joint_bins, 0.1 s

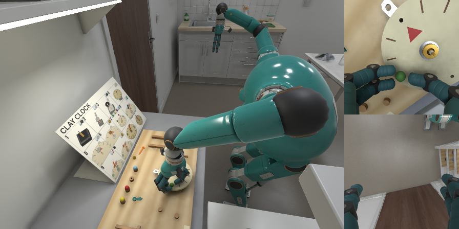R joints 7 107 47 96 -70 114 112, 386 -471 263, 0 0 -100, 0 100 0, 126, tips 0 -75 146, 12 74 147, -12 74 147. L joints 49 129 -53 118 -71 51 -117, 352 517 43, 5 7 -100, -64 -76 -9, 18, tips 0 18 129, 12 -17 131, -12 -17 131. Torso joints 385. Base. Camera 208 841 645, 30 -73 -61, -93 -36 -3

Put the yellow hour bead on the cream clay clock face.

128 129 128 128 128 128 128 255 128 128 128 128 128 128 128 128 128 130 126 132 119 132 136 123 36 128 128 128 128 128 128 128 128 128 128 128 128 128
